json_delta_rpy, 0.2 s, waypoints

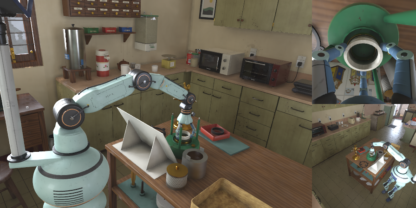R 201 -638 115, -1 1 -100, -100 -9 1, 86, tips 0 -52 146, 45 24 147, -44 23 146. Base. Camera -1019 -162 846, 90 -21 -38, -21 -98 5

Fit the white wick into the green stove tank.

{"arm": {"position": {"x": 0.4, "y": 0.9, "z": -11.0}, "grip": 0.50, "thumb": {"thumb_x": 0.0, "thumb_y": 12.5, "thumb_z": -1.1}, "index": {"index_x": -13.1, "index_y": -9.9, "index_z": -2.0}, "middle": {"middle_x": 12.2, "middle_y": -9.6, "middle_z": -2.0}}, "base": {"forward": 0.1, "left": 0.1, "turn_left": 0.0}}
